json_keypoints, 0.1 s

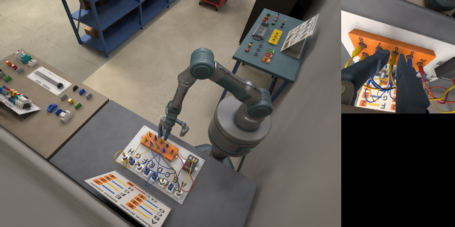R -53 -490 78, 32 -31 -90, 73 69 3, 22. Base. Camera 493 -655 1254, -52 18 -84, 25 97 5
{"arm": {"points": [-91.9, -453.3, 185.3, -68.5, -504.4, 77.3, -38.0, -475.7, 78.4]}, "base": [0.0, 0.0, 0.000]}

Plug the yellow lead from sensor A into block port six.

{"arm": {"points": [-92.3, -436.5, 230.2, -74.7, -495.7, 124.6, -38.7, -464.2, 123.8]}, "base": [0.2, 0.1, 0.000]}
